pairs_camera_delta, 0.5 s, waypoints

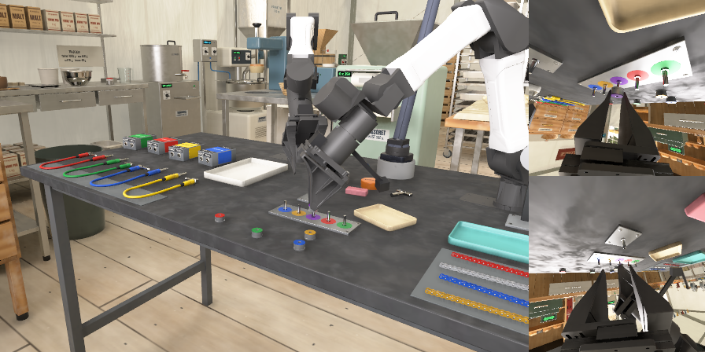R 90 -17 900, 6 89 -45, 100 -2 8, 40. L 101 55 786, -64 74 20, 4 29 -96, 19. Camera 308, 1 -96 -28

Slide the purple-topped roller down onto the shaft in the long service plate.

R: position x=+0 y=+0 z=+0 rotation rx=-0.1 ry=-0.2 rz=-0.2 grip=-1 | L: position x=+0 y=+10 z=+3 rotation rx=+0.0 ry=-0.4 rz=-0.2 grip=-10
